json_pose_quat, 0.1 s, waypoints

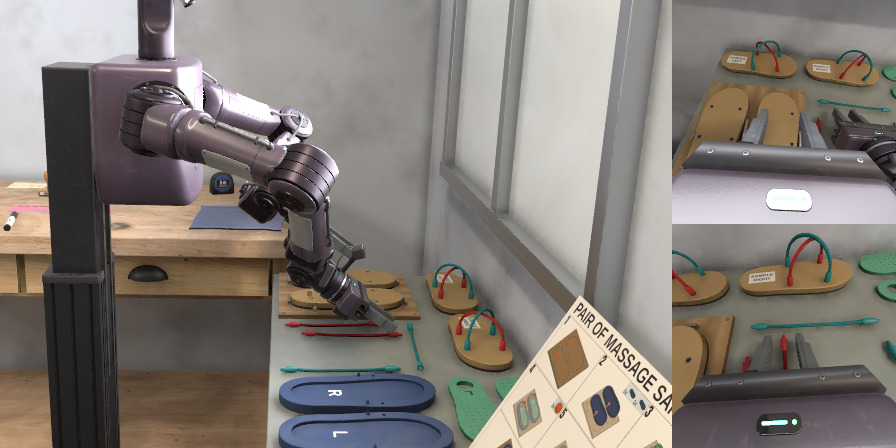R 527 -101 33, 82 -2 -57, -3 -100 0, 32. L 453 58 141, 80 0 -60, 0 -100 -1, 44. Base. Camera 278 -1625 657, 8 96 -26, 100 -8 4
{"right": {"position": [0.527, -0.101, 0.033], "rotation": [0.008, 0.886, -0.011, 0.464], "gripper": 0.032}, "left": {"position": [0.453, 0.058, 0.141], "rotation": [0.003, -0.896, 0.000, -0.445], "gripper": 0.044}, "base": [0.000, 0.000, 0.000]}

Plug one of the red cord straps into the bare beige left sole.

{"right": {"position": [0.528, -0.101, 0.019], "rotation": [0.004, 0.887, -0.007, 0.462]}, "left": {"position": [0.454, 0.059, 0.141], "rotation": [0.003, -0.896, 0.000, -0.444]}}
